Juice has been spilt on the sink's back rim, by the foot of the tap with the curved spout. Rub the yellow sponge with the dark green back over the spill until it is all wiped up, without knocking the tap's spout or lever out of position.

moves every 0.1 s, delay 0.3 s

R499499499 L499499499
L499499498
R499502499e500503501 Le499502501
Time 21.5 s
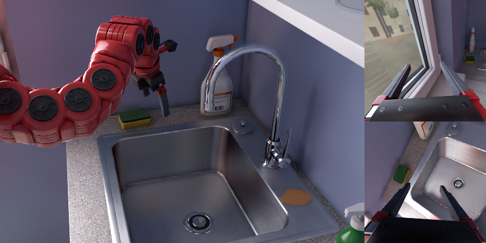C531 R482628483509590542563528428080e464580407 L323601510563507577576513437080e299609413

R499506499e500507501 Le499505502
R499510498e500512501 L500498499e499508503
R499514498e500516501 L500498499e499510505
R500518499e500520501 Le498512506
R500521499e500523501 Le498514506
R500524499e500526501 Le497515507
R499526499e500528501 Le497516508
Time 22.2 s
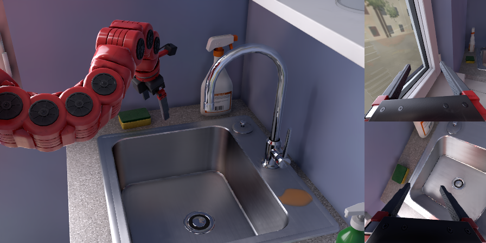C531 R482632483509590542563528428080e464584407 L323601510563507578576513437080e298612414

R499527499e500529501 Le497516509
R499527499e500529501 Le497516509
R499526499e500528500 Le497516509
R500525498e500527500 Le496515509
R500523498e500525500 L499498499e496513509
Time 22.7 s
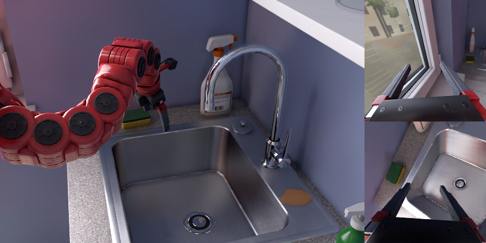C531 R482642483509590542563528428080e464595407 L323601510563508577576513437080e298618417

R500520498e500522501 Le497511508
R499516499e500518501 Le498510506
R499512499e500514502
R499508499 L499501498
L499500498
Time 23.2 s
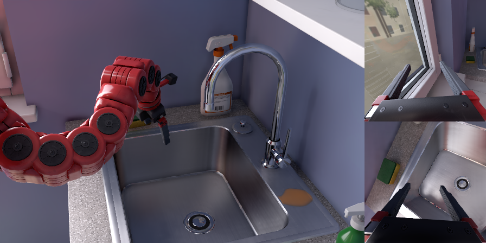C531 R482652483509590542563528428080e464604407 L323600510563507578576513437080e296623420

hold
hold
hold
R495498508500502497500
R491497517499504494500
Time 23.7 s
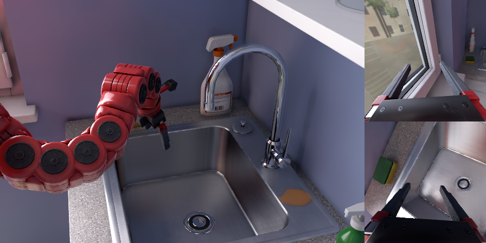C531 R482655483509590542563528428080e464607407 L323600510563507577576513437080e296625420

R483495530499507490500
R478494539498509487500e475502546
R473492547498511485500e465506558
R470491552498512484500e458504566
R469490555498513483500
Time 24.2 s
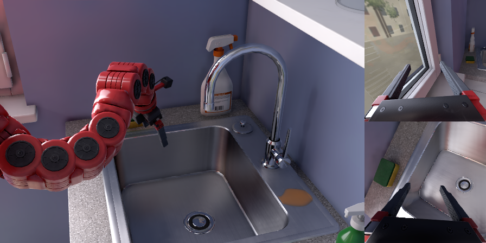C531 R479654488517590541561523425080e460606415 L323601510563507577576513437080e296625420

R469491554498513483500
R471492550498512483500
R473492544499511484500
R478494534499509486500
R483495524499507489500
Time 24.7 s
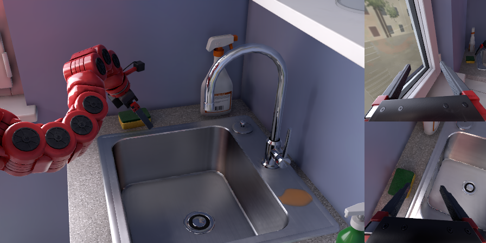C531 R468652509541585534552509415080e442607440 L323601510563507578576513437080e296625420

R490496514
hold
R499498501500501498500
hold
R500499499
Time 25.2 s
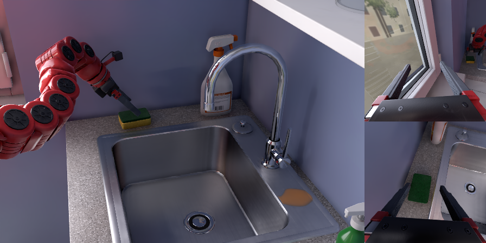C531 R460651521556578527544500410080e425606453 L323601510563507577576513437080e296625420

L500499499
R500500500
R500507502
R500515505
R501523507
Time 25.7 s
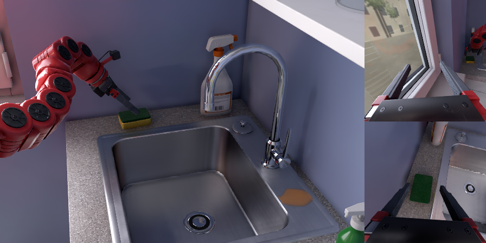C531 R460651521557578527543500410080e425607454 L323601510563507577576513437080e296625420

R502528507
R504528506
R503524504501499500497
R503517502
R501509500
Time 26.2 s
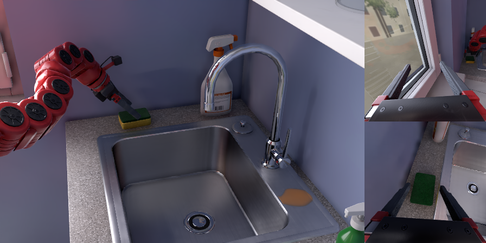C531 R461658524557578527543500410080e421610456 L323601510563507577576513437080e296625420

R501504499500500500497
R500501499500500500497
hold
R500499499500500500497
hold
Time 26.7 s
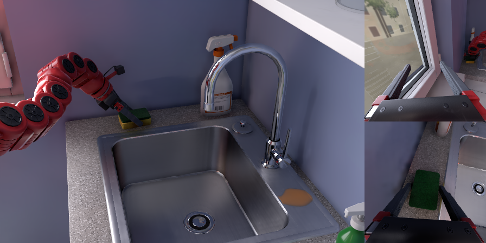C531 R462664524557578527543500410074e420612456 L323601510563507577576513437080e296625420

R500498499500500500497
hold
R500498499500500499497
hold
R500499499500500500497
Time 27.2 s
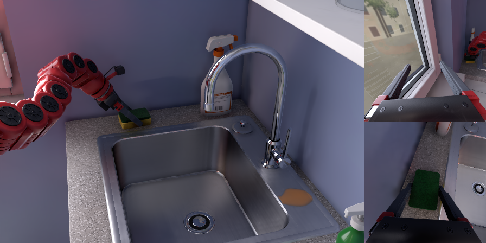C531 R462664524557578527543500410068e420612456 L323601510563507577576513437080e296625420

hold
R500499499501500500497
hold
R500499498500500500497
R500497498
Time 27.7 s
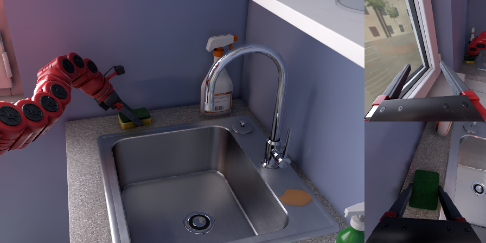C531 R462664525557578527543500410060e420612456 L323601510563507577576513437080e296625420

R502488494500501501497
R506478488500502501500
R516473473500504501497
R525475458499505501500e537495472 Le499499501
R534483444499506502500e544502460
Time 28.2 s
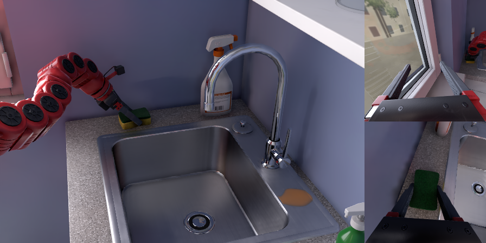C531 R462663524557578527543500410056e422612455 L323601510563507577576513437080e296625420

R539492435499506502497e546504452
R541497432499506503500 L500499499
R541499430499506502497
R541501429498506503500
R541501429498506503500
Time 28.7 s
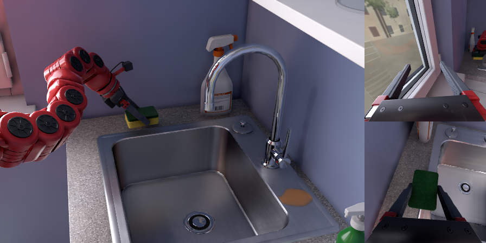C531 R473655507557578524537501407064e438611440 L323601510563507577576513437080e296625420

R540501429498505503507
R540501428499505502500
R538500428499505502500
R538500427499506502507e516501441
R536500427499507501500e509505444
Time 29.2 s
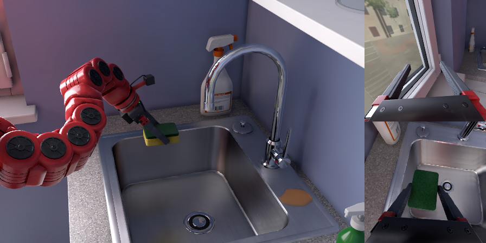C531 R489655481556580518531500405063e452610418 L323601510563507577576513437080e296625420

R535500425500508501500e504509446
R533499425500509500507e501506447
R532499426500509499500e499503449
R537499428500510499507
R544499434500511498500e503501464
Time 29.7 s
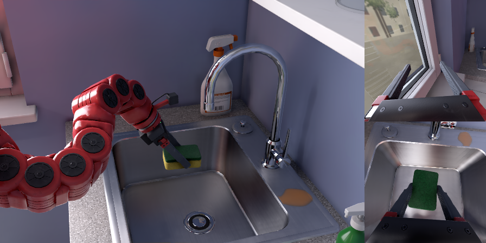C531 R504656454556582513523500403058e456612395 L323601510563507577576513437080e296625420

R555499447500509498507e510502479
R564499462500506497500e516504494
R571498480500503496507e523505513
R575497495500501495500e528503527
R576497506500500495507e531499540
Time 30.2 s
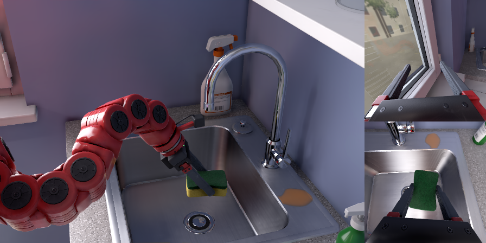C531 R521656429558581506510500400055e459612383 L323601510563507577576513437080e296625420

R576498514500500495500e532496551 Le500500501
R573499518500500495507e531495559 Le500500500
R568503519500500495500e530494562
R555510518499500495507e524493557
R542516515e520490549
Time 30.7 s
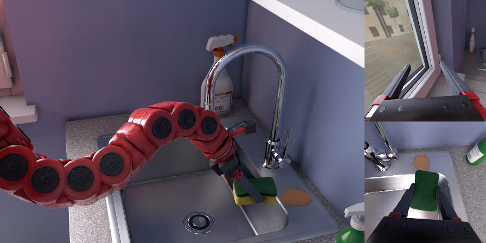C531 R552656428561579506508501400050e472611398 L323601510563507577576513437080e296625420

R527521512499499497507e514493536
R516522507
R507516506499499499507
hold
R500503502500500500507
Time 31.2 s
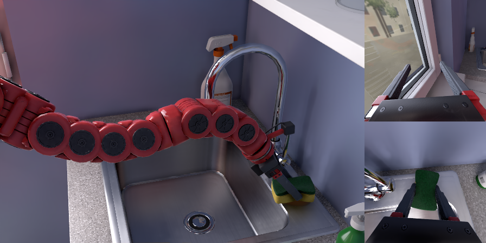C531 R571662434564577505508500400047e481608415 L323601510563507578576513437080e296625420

R500502502
R499502502500500500507
hold
R499501501500500500507
R499501501
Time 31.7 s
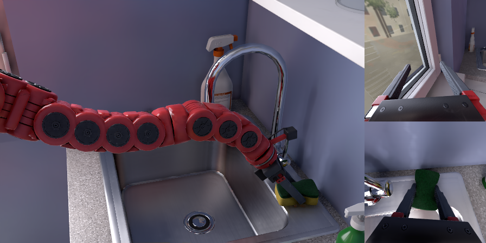C531 R573664435564576505508500400044e481607417 L323601510563507577576513437080e296625420

R499501503500500501507
R496501512
R494501520500499500507
R498501517
R504501504500499500507
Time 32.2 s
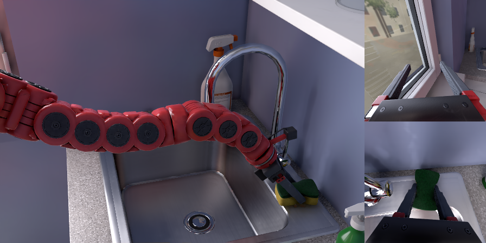C531 R573664435565576505508500400042e481607418 L323601510563507577576513437080e296625420

R508501488
R509501476501500501507
R506501471
R500501473
R492501486
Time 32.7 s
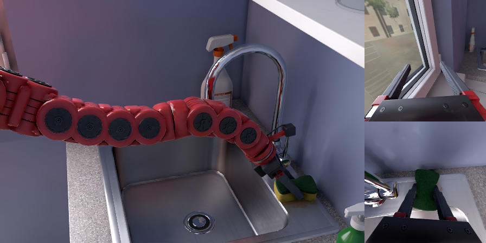C531 R574664437565576505509499400040e482606419 L323601510563507577576513437080e296625420

R487501500500500500507
R485502516
R487501528
R492501532 L499499499
R498501528
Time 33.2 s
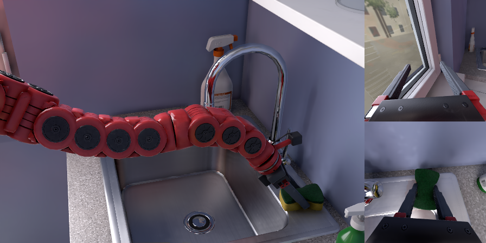C531 R573664430565576505508500400039e481609413 L323601510563507577576513437080e296625420

R505501516
R510501503
R511501487
R510501475
R506501470
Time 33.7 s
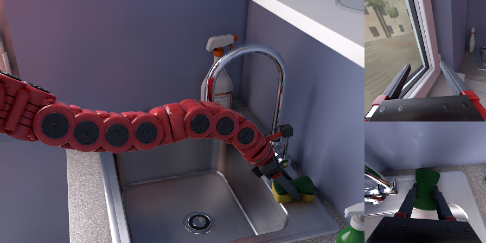C531 R572664439565576505508500400039e481607421 L323601510563507577576513437080e296625420

R500501472
R492501485
R487501500
R485501516
R487501528
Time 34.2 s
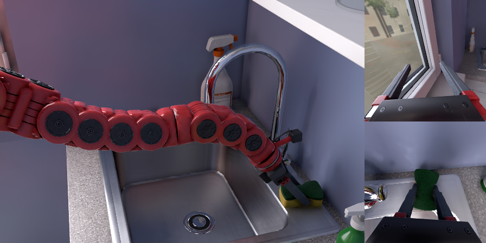C531 R575664431565576505508500400039e482608414 L323601510563507577576513437080e296625420

R492501531
R498502528
R504501515
R509500503
R511501488
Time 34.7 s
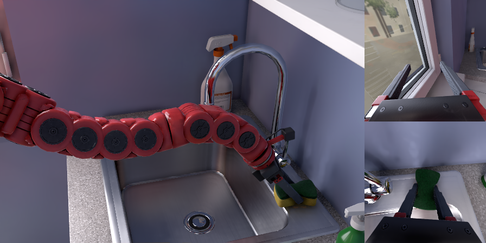C531 R571664436565576505508500400039e480609418 L323601510563507577576513437080e296625420

R510501475
R506501470
R500499471
R493492480
R484483487
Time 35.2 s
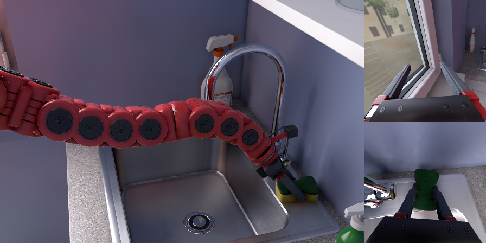C531 R574664435564576506508500400039e483606417 L323601510563507577576513437080e296625420

R472474494e482505474
R459471496500500501507e475503465
R446475498500499501500e472503457 Le501500500
R437483499
R435493499500498503507
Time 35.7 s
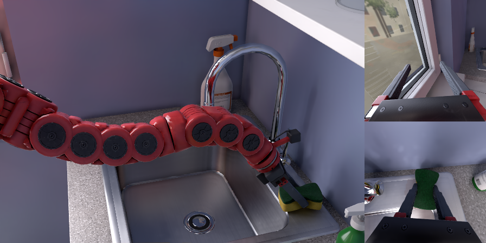C531 R570660428565576505507500400039e478610406 L324601510563507577576513437080e296625420

R439498499
R451500500
R463499500
R477500500500500502507
R488499500
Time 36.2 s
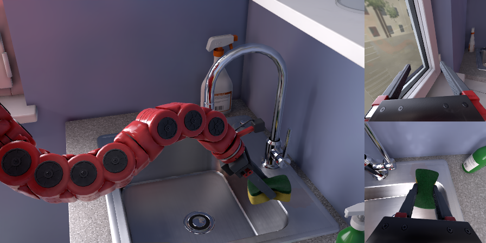C531 R548654426564576505508500400038e467612389 L323601510563507577576513437080e296625420

hold
hold
hold
hold
hold
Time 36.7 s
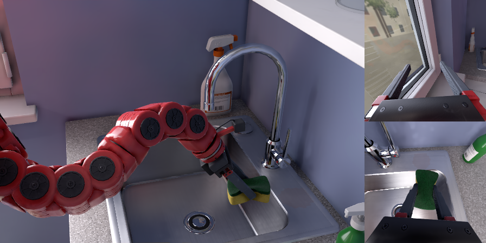C531 R541654426563578505508500400037e465612387 L323601510563507577576513437080e296625420

hold
R499498499
R498497498
hold
hold
